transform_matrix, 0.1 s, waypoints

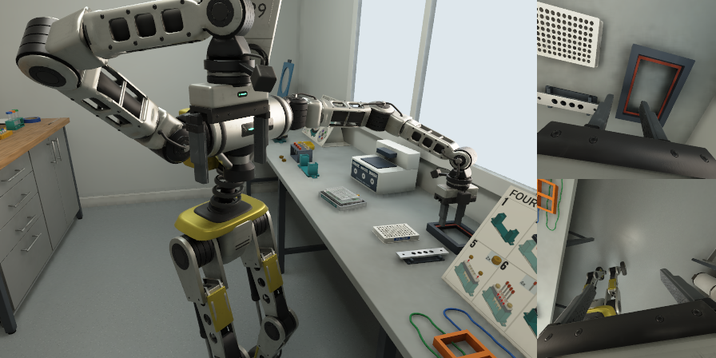R 356 -315 432, 0 0 -100, 0 -100 0, 110. L 496 469 80, 0 0 -100, 61 79 0, 44. Base. Camera 740 -666 604, -62 70 -35, 75 67 0
right matrix: 1.000 0.000 0.001 0.356 0.000 -1.000 0.001 -0.315 0.001 -0.001 -1.000 0.432; gripper: 0.110
left matrix: -0.793 0.610 -0.004 0.496 0.610 0.793 -0.003 0.469 0.002 -0.005 -1.000 0.080; gripper: 0.044
base: 0.000 0.000 0.000

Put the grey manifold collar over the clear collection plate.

left matrix: -0.797 0.604 -0.003 0.496 0.604 0.797 -0.001 0.470 0.001 -0.003 -1.000 0.080
